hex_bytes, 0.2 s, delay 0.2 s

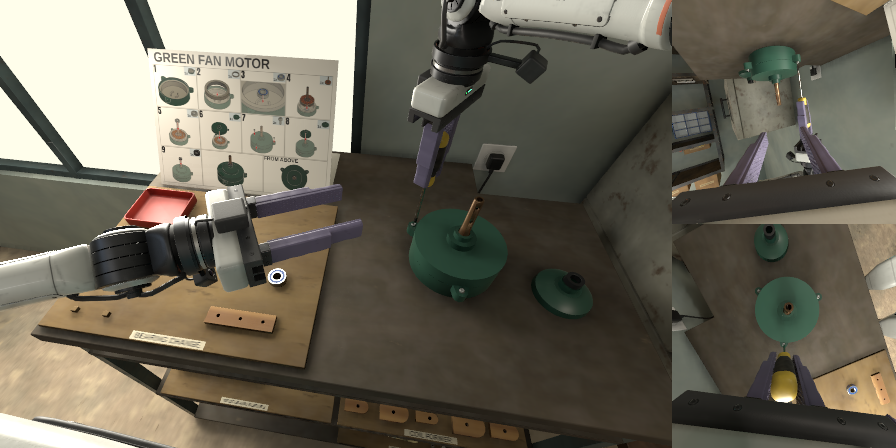R 158 351 422, 1 100 0, -67 0 -75, 29. L 9 310 295, 93 6 35, -35 0 94, 60. Base. Head 12 49. Camera 534, 0 75 66, 100 0 0

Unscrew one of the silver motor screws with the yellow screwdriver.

8057FF8417F0805555FFE800800800800800800888800800800800800
